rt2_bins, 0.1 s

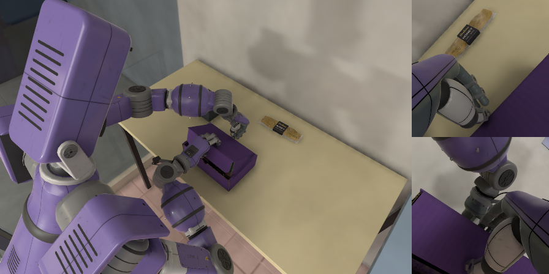R 485 3 144, 70 3 -72, 72 4 70, 45, tips 15 16 124, 21 76 125, 4 76 125, -12 77 121. L 642 7 71, -20 4 -98, -96 21 20, 4, tips 15 -38 124, 21 -56 125, 4 -57 126, -13 -57 121. Base. Camera 102 -414 893, 42 47 -77, 73 -68 -2

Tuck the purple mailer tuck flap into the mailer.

0 127 128 123 128 128 128 137 128 128 128 128 128 128 128 128 128 128 128 128 128 128 128 128 128 128 239 128 128 128 128 128 128 128 128 128 128 128 128 128 128 128
